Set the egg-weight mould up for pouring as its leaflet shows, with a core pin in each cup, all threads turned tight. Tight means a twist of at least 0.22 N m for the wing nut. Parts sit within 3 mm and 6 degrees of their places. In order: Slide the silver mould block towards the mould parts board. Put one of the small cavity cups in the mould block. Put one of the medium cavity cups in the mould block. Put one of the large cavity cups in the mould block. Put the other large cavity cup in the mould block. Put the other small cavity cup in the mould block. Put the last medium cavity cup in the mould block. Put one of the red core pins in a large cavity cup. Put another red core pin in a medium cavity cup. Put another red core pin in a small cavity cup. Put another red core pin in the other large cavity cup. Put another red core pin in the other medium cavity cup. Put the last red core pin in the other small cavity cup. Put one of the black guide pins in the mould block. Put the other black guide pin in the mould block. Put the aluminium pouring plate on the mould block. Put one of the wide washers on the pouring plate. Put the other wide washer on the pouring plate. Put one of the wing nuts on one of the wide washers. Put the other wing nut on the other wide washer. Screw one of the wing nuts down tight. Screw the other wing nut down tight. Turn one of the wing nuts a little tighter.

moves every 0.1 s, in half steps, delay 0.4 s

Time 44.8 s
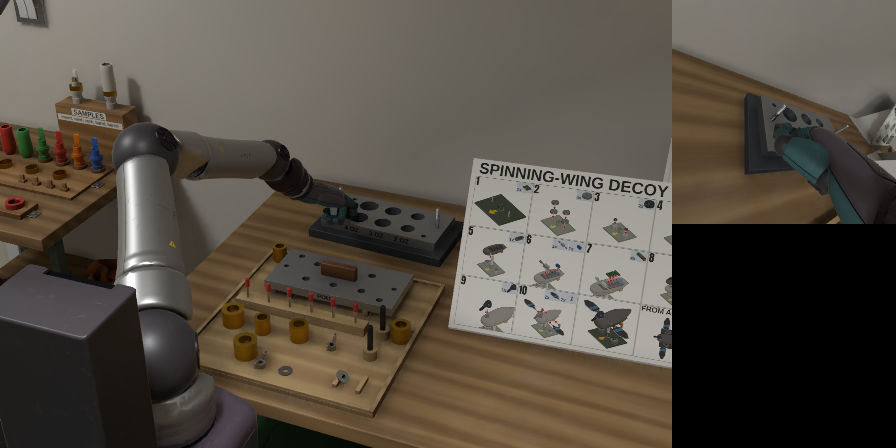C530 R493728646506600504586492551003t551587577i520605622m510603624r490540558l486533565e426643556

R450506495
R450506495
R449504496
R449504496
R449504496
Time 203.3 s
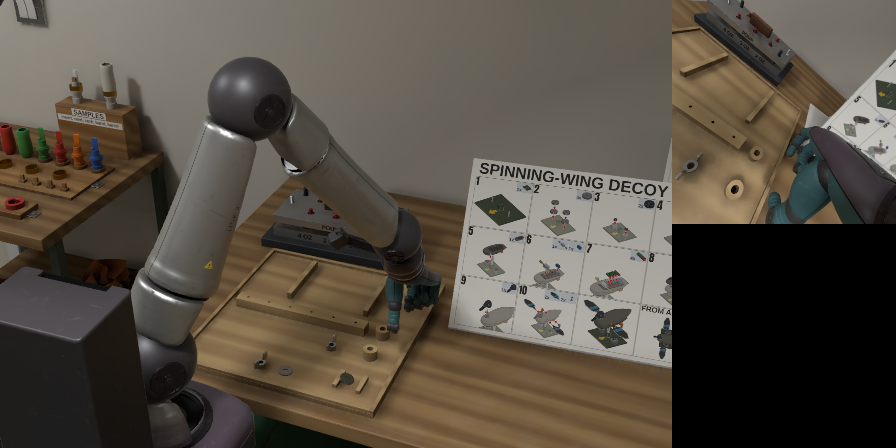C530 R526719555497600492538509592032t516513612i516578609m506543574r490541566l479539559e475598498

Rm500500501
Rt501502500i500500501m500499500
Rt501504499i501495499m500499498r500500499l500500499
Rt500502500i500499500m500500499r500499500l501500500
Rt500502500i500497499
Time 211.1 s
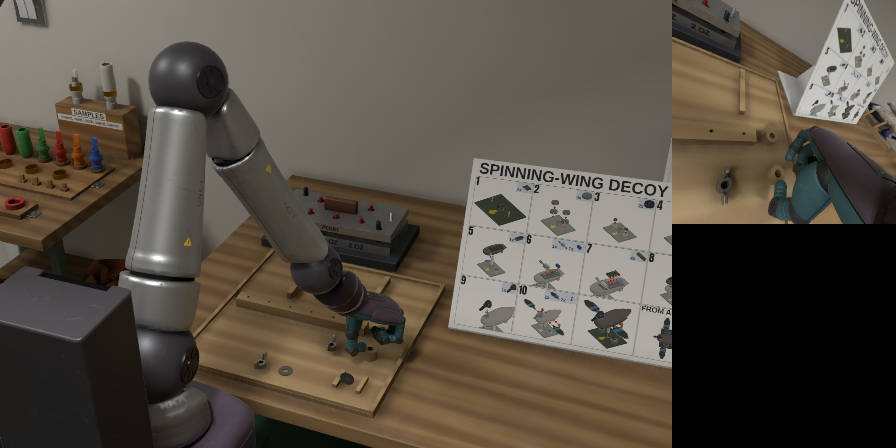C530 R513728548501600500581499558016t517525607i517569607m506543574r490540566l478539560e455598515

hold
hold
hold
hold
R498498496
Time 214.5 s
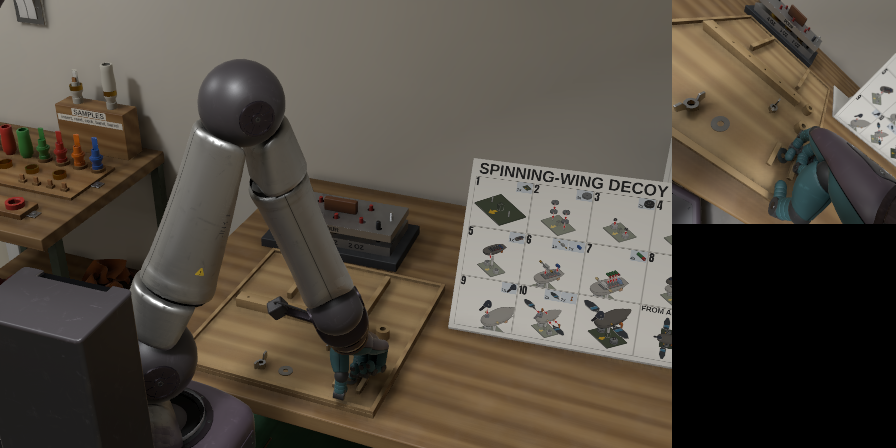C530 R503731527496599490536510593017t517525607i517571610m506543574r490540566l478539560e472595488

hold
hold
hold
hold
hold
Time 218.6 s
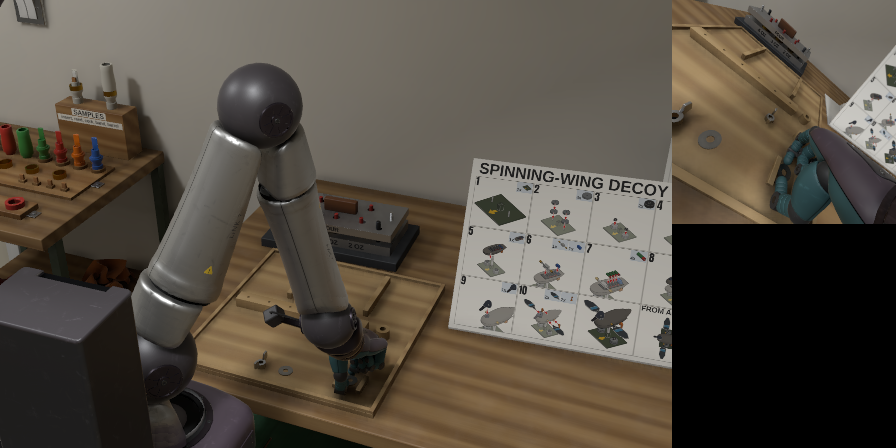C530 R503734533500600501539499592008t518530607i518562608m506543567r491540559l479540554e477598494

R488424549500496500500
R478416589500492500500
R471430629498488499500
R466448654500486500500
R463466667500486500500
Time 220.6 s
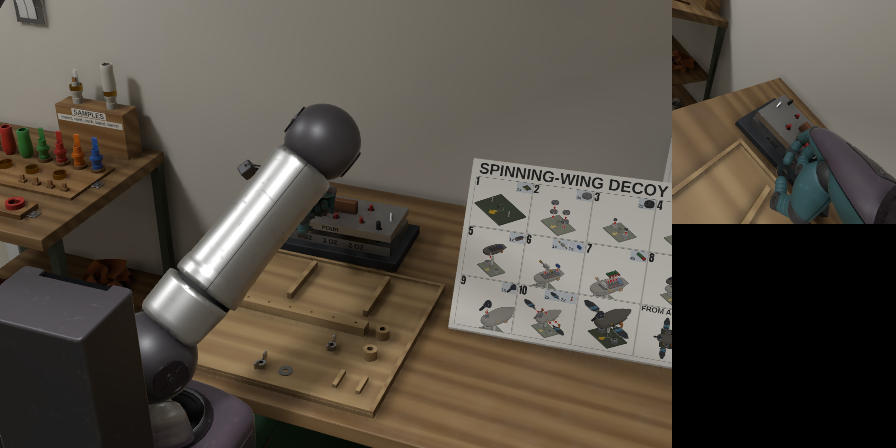C530 R483714624501600501513499599009t518529607i518562608m506544564r490542557l478541552e494620516

R479510584501490498500
R490510546
hold
hold
hold
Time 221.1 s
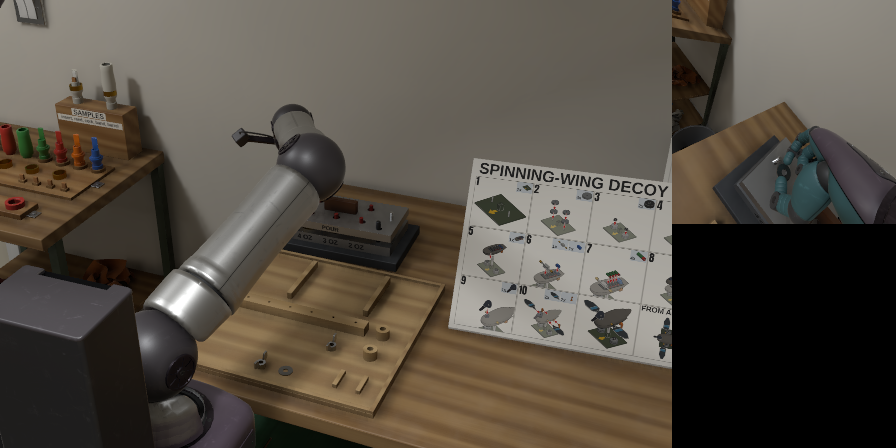C530 R476712654500600501504499600009t518529607i518562608m506544564r490542557l478541552e489640538

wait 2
R501498498
R500498500
R500502500
R500508500
R500512497e505516504
R500514497
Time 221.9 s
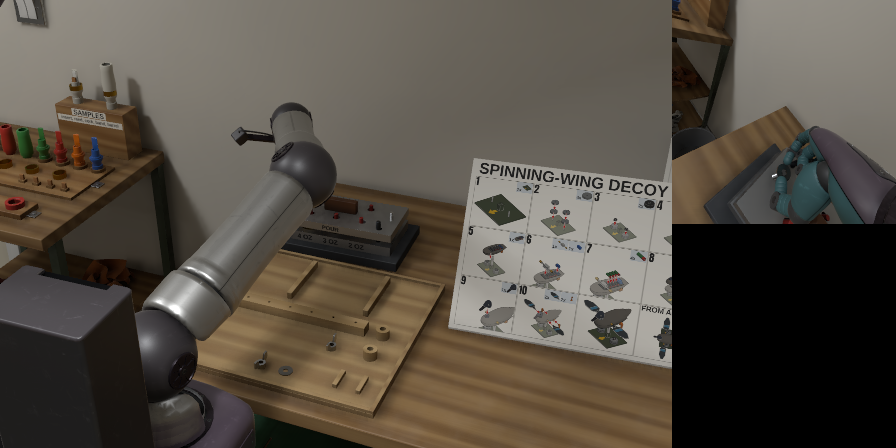C530 R475713659500600501502499600009t518529607i518562608m506544564r490542557l478541552e486646543

R500514497
R503514497
R501514498
R500514497
R500514497
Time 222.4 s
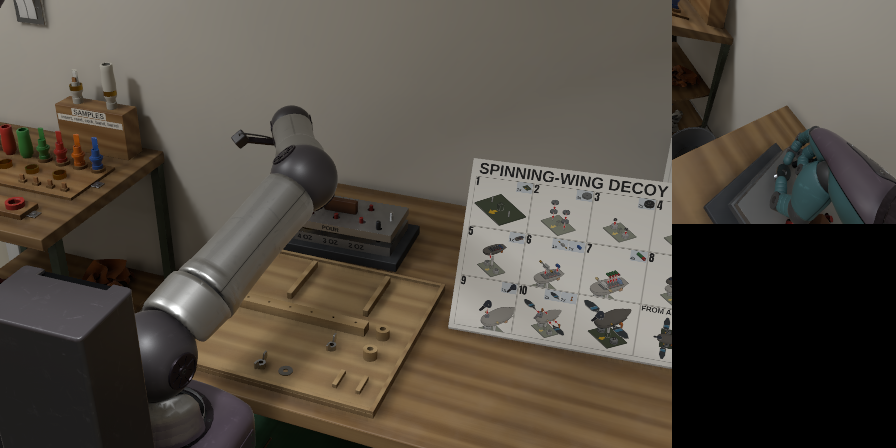C530 R475715659500600501502499600009t518529607i518562608m506544564r490542557l478541552e487647544

R500514497
R500512497
Rt499503497
hold
hold
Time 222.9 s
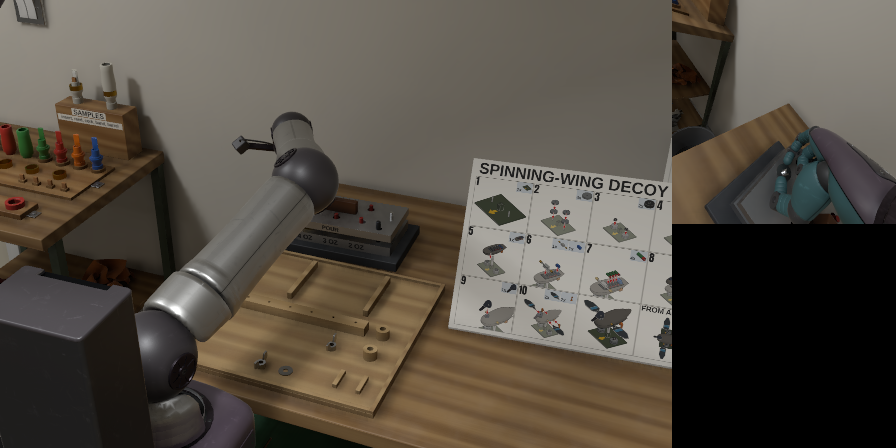C530 R475718659500600501502499600009t518529607i518562608m506544564r490542557l478541552e487649544

Rt499502499i500497499
R501498498t500501500i500499500
R501496498t500499500i500501500
R501492498t500496501i500503500
R501472496t500494501i500506500
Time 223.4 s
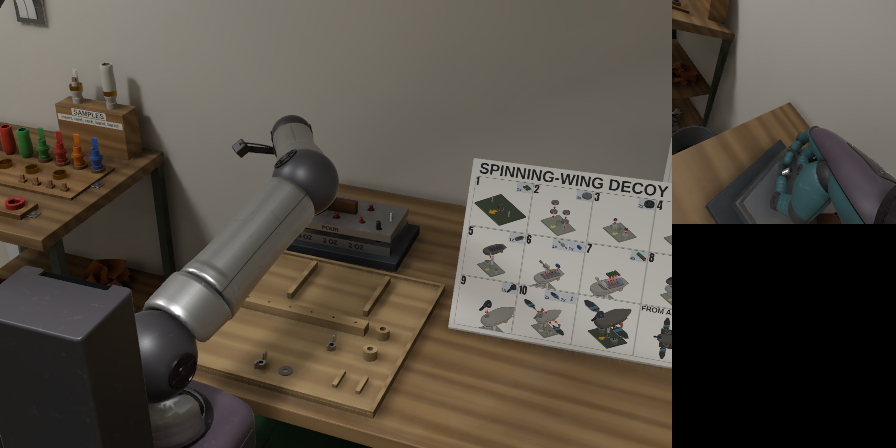C530 R475720659500600501502499600009t518530607i518563608m506544564r490542557l478541552e487649544

R500450487500502500500t499496500i499506500m500499504r500498503l500500502
R500444450500512500500m500500506r500497504l500499503
R501454408500522500500t500500499m500500506r500499506
R503480368500534500500m500500506l501498504e508370413
R504502345500538500500r500501503e489364407
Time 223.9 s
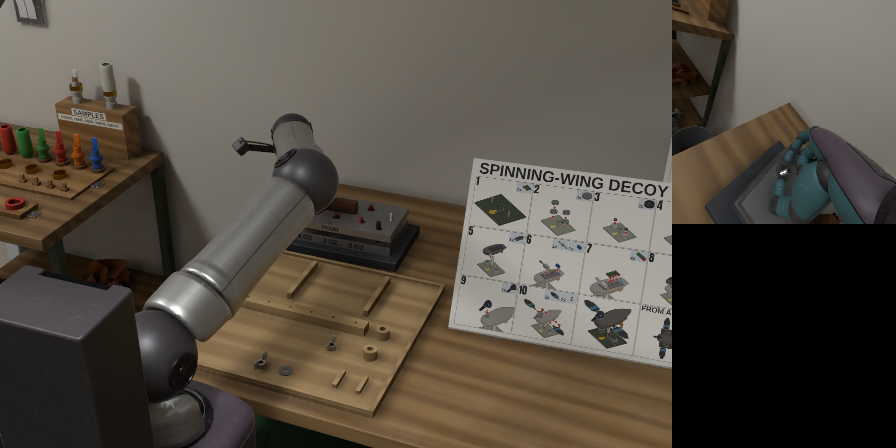C530 R475718659500600501502499600016t517525608i518567608m506544564r490542557l478541552e487649544

R503518334499542502500r500500502l501499503e466370412
R503526331499542502500m500500501r500500502l500500502e444376420
R503526328499544502500e428388427
R503526328499544502500r500500501l500500501e421402432
R501526329499544502500e423416436
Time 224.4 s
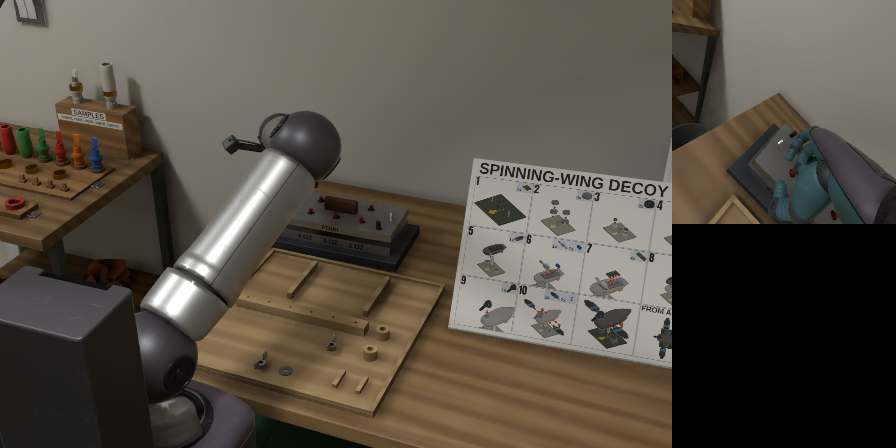C530 R475712640501600502519498598017t517524607i517570608m506543573r490541564l479539557e488629532

R503526331499542502500e431430440
R503526331497542500500e442444441
R503526331498542499500e452454442
R502526332498542499500
R502526332500544500500
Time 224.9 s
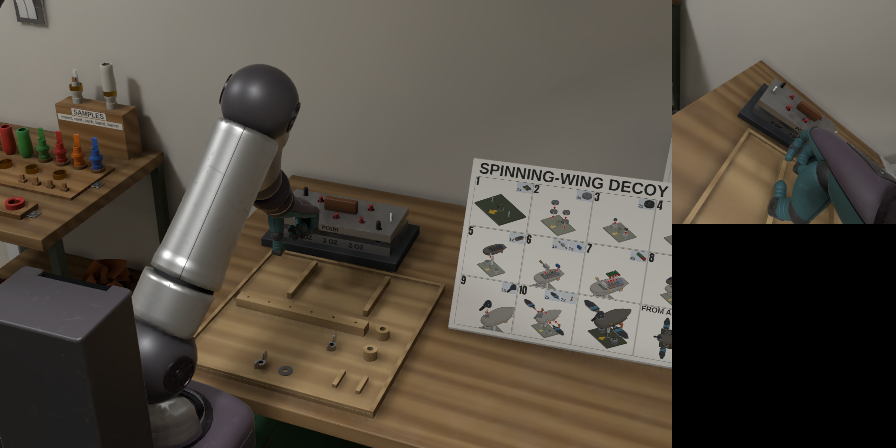C530 R476717607501600502547498588017t517524607i517570608m506543574r490540566l479539559e475607517

R502526332500544500500
R502526332500544500500
R502524335500542500500
R501524345500540500500
R501528371500534500500
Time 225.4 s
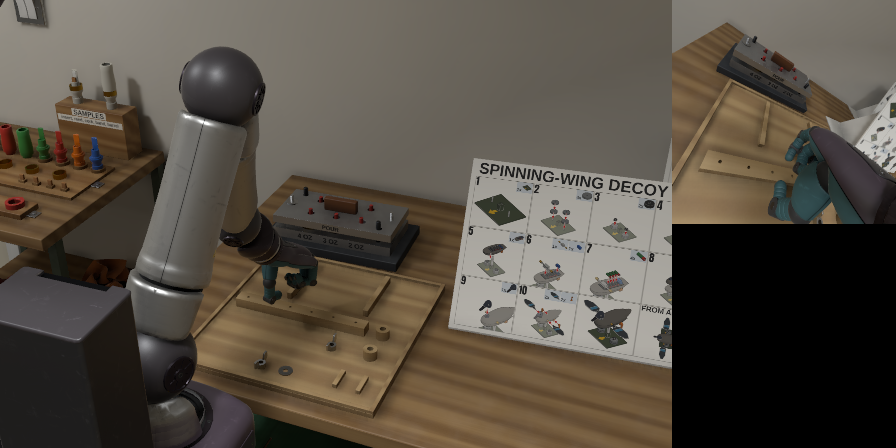C530 R477722574501600501570498572017t517524607i517570608m506543574r490540566l479539559e465597505

R502532403498528499500
R502526442497518500500
hold
hold
R499502494500502500500
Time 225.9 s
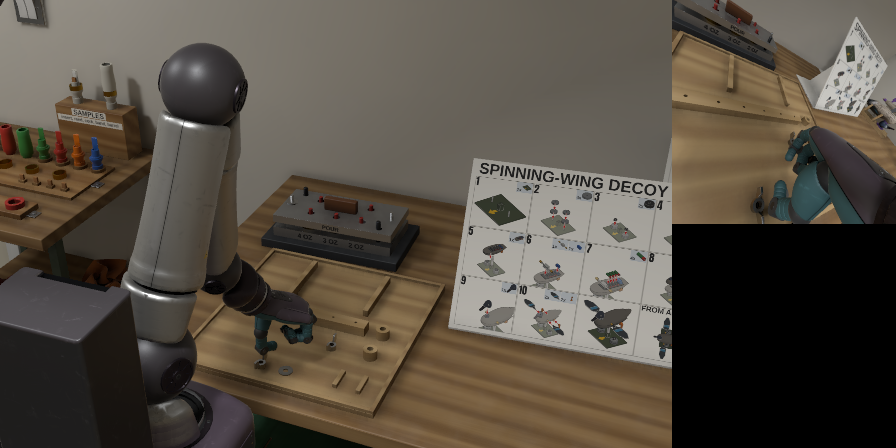C530 R477727545501600502586498550017t517524607i517570608m506543574r490540566l479539559e460593498

R500500497
hold
hold
R500500500
R500504500
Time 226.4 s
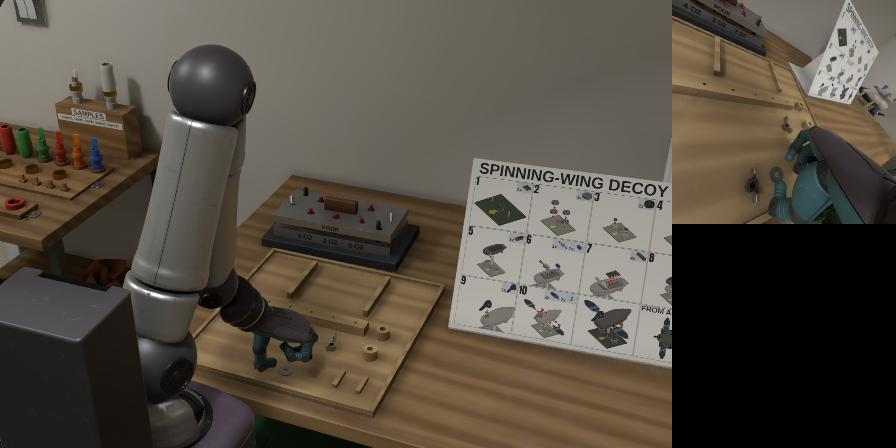C530 R477730539501600500589499545017t517524607i517570608m506543574r490540566l479539559e463595500

R500510500
R500514500
R500516500
R501516498
R500514497
R500514497
R500514497
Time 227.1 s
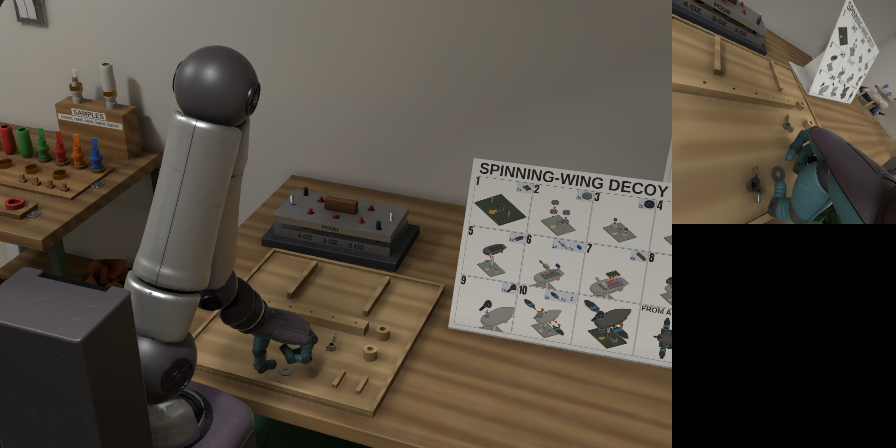C530 R477731540501600500589499545017t517524607i517570608m506543574r490540566l479539559e464596502

hold
hold
R500498497
Rt500501500
Ri500499500
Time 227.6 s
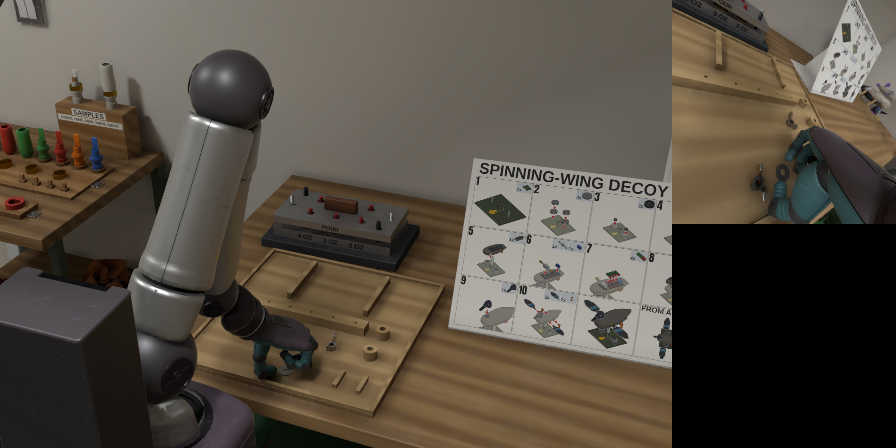C530 R477734540501600501589499545017t517524607i517570608m506543574r490540566l479539559e468598506

hold
hold
R501500498t500501499
Rt500505500i501495500
hold
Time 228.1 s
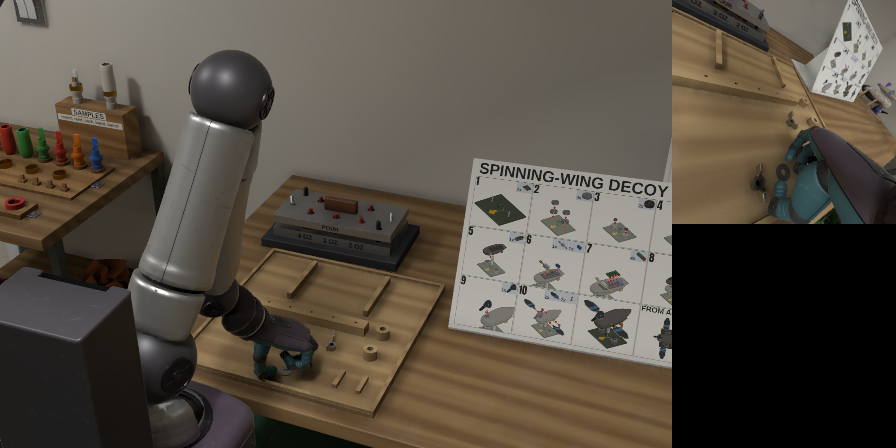C530 R477734540501600500589499545016t517525607i517569608m506543574r490540566l479539559e468598505

Ri501495500
Rt500502500i500495500
Ri500495500
Rt500499499i500498499r500500499
Rt501502498i501497497m500500497r500500497l500501498
Rl501500497
Rt501505498i501495498m500500497r500500497l501500497
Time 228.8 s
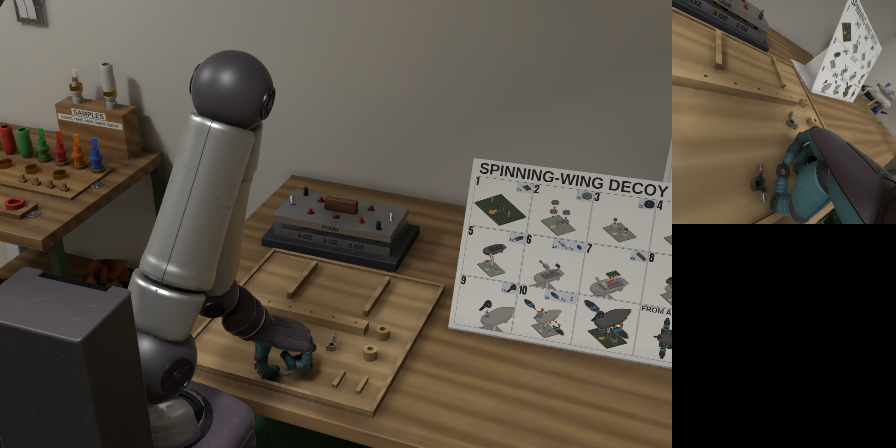C530 R477734540501600500589499545009t517529607i518563608m506543574r490540566l479539559e468598506

R501502498t500504498m500500497r500500497l501501498
Rm500500497r500500497l500500498
R501500498m500500497r500500497l500500498
hold
Rm500500497r500501498l500501498
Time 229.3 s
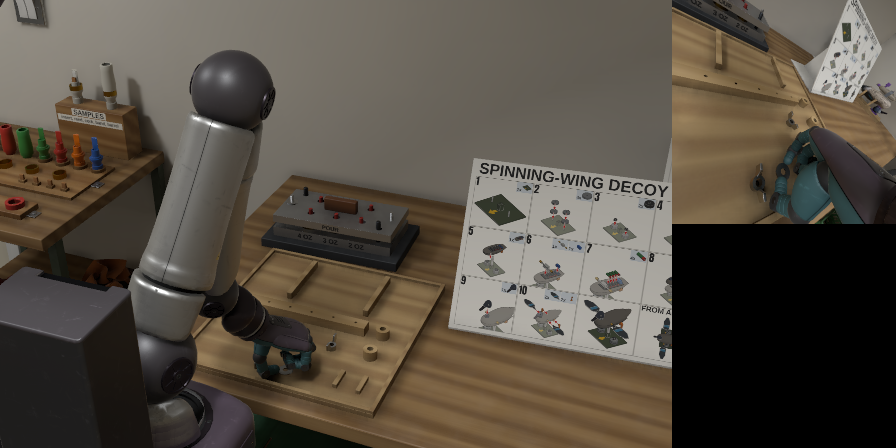C530 R477734540501600500589499545009t518529607i518563608m506544571r490540563l479539556e468598506

hold
hold
R505482509500498500500m500501499r499501499l500501499
R514466524500494500500
R530456561500482500500
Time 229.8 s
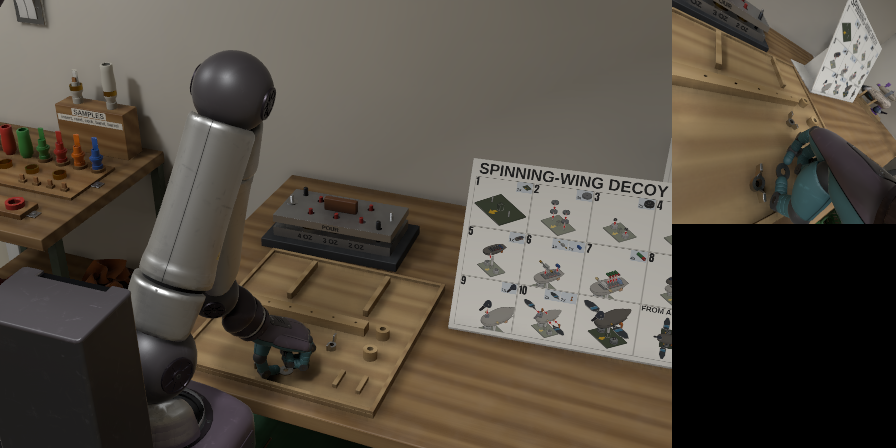C530 R477734540501600501589499545009t518529607i518563608m506544566r490541559l479540553e468598506

R546458595500470500500
R563464625500460500500
R570466641500456500500
R574468645502454501500
R573468647503456500500
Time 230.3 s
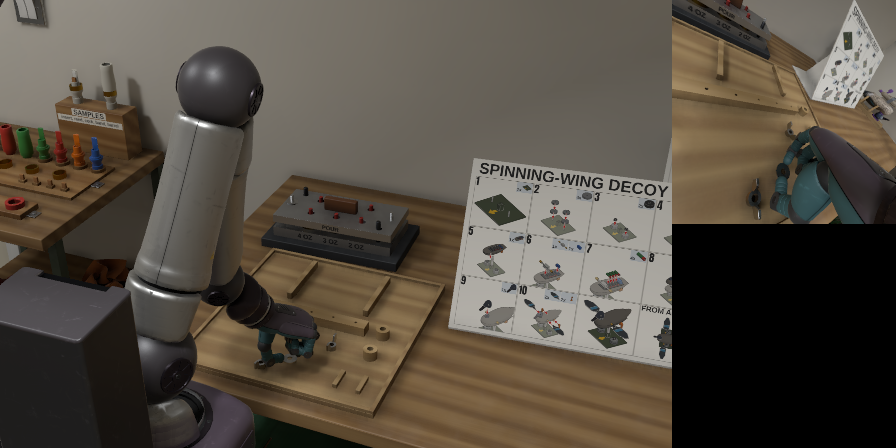C530 R480730545501600500587499549009t518530607i518563608m506545565r490542558l478541552e465596502

R570470638503458500500
R566472630501460498500e525526545
R560472622501462498500e546534533
R556474614503464500500e577544517
R554474610503466500500e607558500
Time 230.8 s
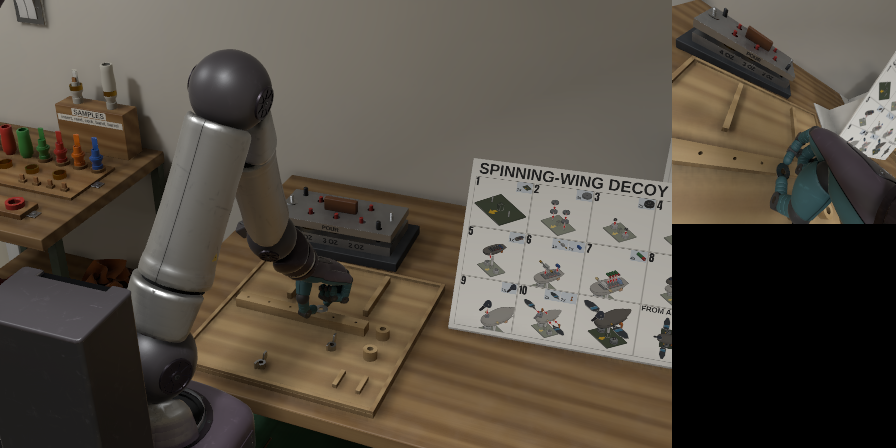C530 R493724572500600500569500572009t518530607i518563608m506545565r490542558l478541552e468597503

R559474617503464500500e634580495
R564472629501460498500e649608496
R570468638500456500500
R573466644500454500500
R574466642502454501500
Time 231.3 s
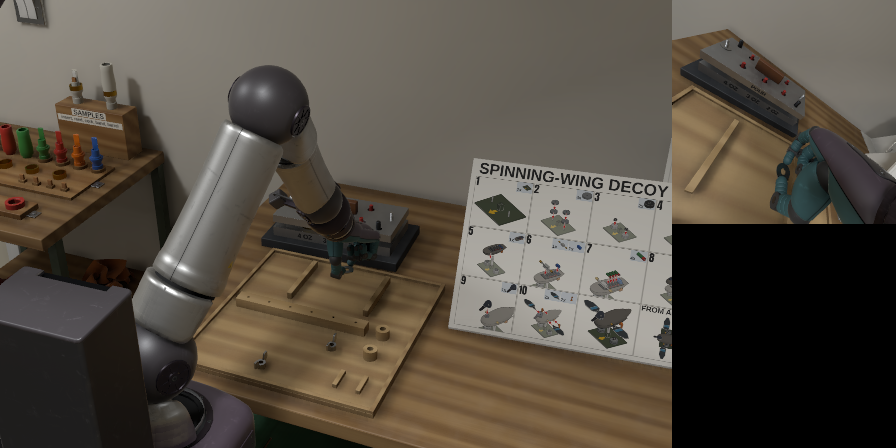C530 R504719596500600501550499587009t518530607i518563608m506545565r490542558l478541552e478604508

R572468638503456500500
R562482619503460500500
R550496593503466500500
R534506559503476500500
R518506531501486498500
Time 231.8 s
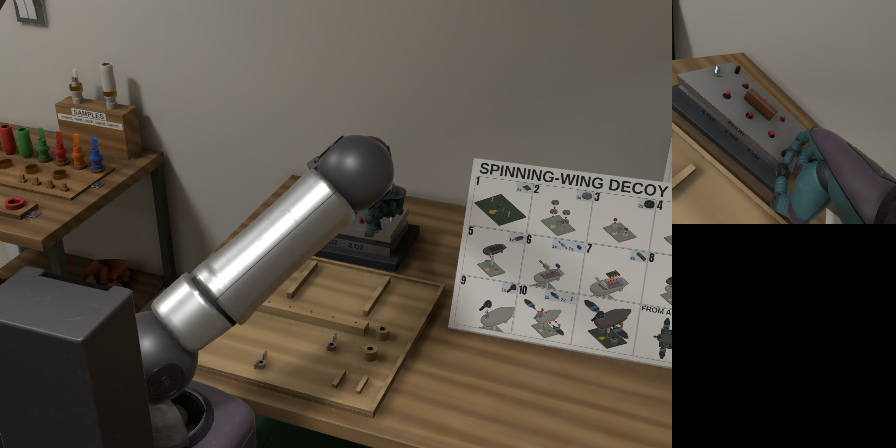C530 R517714624500600500523500597009t518530607i518563608m506545565r490542558l478541552e505629511

hold
R502500501501498498500
hold
hold
hold
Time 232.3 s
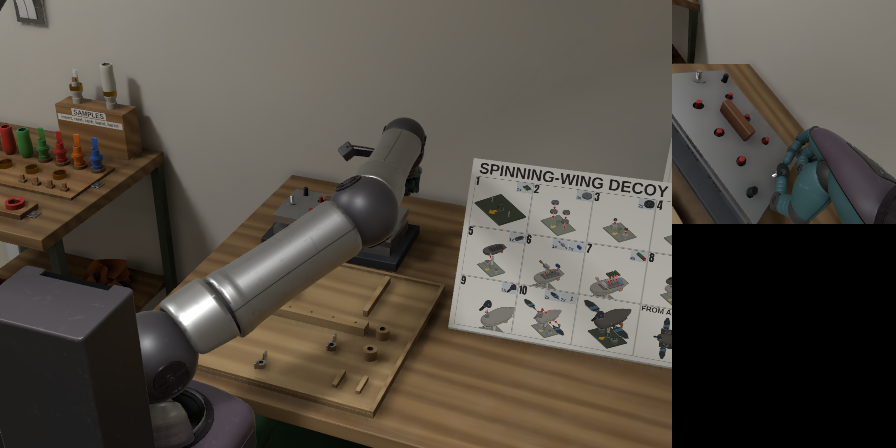C530 R526713639499600501504499600009t518530607i518563608m506545565r490542558l478541552e508651525

R500498497501500498500
R498498496501500496500
R498500496e503502497
R498506496
R500510497
R500514497
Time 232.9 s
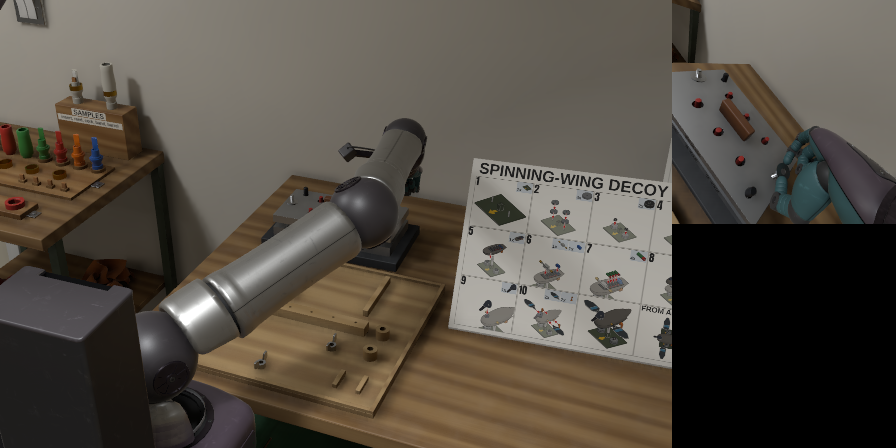C530 R526713639500600501504499600009t518530607i518563608m506545565r490542558l478541552e508651525

R500514497
R498516499t500503499i501493497r500501499
R498514499
R498514499
R498514499
